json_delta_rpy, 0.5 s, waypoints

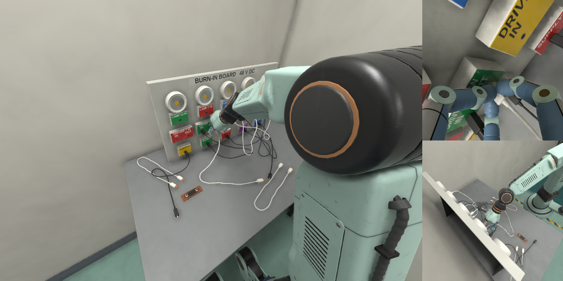R 567 -149 958, 69 -4 -72, -72 -2 -69, 4, tips 0 -3 139, 12 7 144, -12 6 144. Base. Head -31 39. Camera 71 165 1344, 67 -41 -63, -52 -85 0

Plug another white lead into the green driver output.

{"arm": {"position": {"x": -16.4, "y": -0.6, "z": 3.6}, "rotation": {"roll": -0.1, "pitch": -0.1, "yaw": -0.1}, "grip": 0.08, "thumb": {"thumb_x": 0.0, "thumb_y": -3.6, "thumb_z": 0.7}, "index": {"index_x": 2.6, "index_y": 2.1, "index_z": 0.3}, "middle": {"middle_x": -2.7, "middle_y": 2.1, "middle_z": 0.4}}, "base": {"forward": 0.1, "left": 0.0, "turn_left": 0.0}, "head": {"pan": 0.1, "tilt": 0.0}}
